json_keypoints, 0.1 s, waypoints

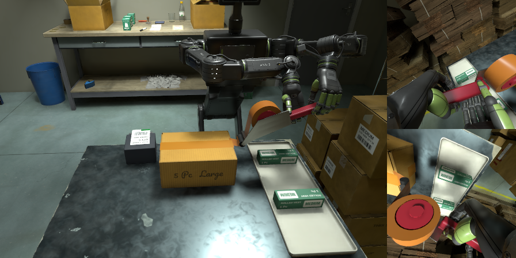R 528 109 226, 96 -29 -7, 0 24 -97, 16, tips 17 29 124, 19 60 126, 4 59 126, -12 57 120, -27 56 109. L 534 183 256, 2 -22 -97, -100 3 -2, 28, tips 15 -23 124, 21 -66 125, 4 -66 124, -13 -62 121, -28 -64 109. Base. Camera 1319 -288 680, -85 6 -53, 7 100 0
{"right": {"points": [413.0, 143.7, 233.9, 527.7, 105.2, 243.3, 527.8, 113.6, 208.4], "thumb": [17.1, 29.1, 124.5], "index": [19.4, 60.4, 126.1], "middle": [4.4, 59.5, 125.8], "ring": [-12.3, 57.4, 120.3], "little": [-27.4, 55.5, 108.9]}, "left": {"points": [531.9, 210.1, 373.1, 509.7, 183.8, 255.6, 557.9, 182.4, 256.7], "thumb": [14.9, -22.6, 124.1], "index": [21.0, -65.6, 124.9], "middle": [3.9, -66.1, 124.2], "ring": [-12.7, -61.9, 121.1], "little": [-27.9, -63.8, 109.1]}, "base": [0.0, 0.0, 0.000]}

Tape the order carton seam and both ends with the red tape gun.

{"right": {"points": [413.2, 149.0, 238.8, 528.0, 112.4, 241.9, 528.2, 117.6, 220.9], "thumb": [16.0, 57.2, 114.5], "index": [19.5, 41.0, 118.3], "middle": [4.6, 53.4, 123.7], "ring": [-11.3, 52.4, 118.7], "little": [-25.6, 52.6, 107.8]}, "left": {"points": [532.8, 217.7, 372.9, 517.5, 191.3, 255.6, 551.2, 190.5, 256.3], "thumb": [18.2, -52.9, 113.3], "index": [20.1, -50.8, 119.9], "middle": [4.1, -58.6, 121.8], "ring": [-12.4, -59.3, 120.2], "little": [-27.8, -64.7, 109.1]}, "base": [0.2, -0.6, 0.000]}
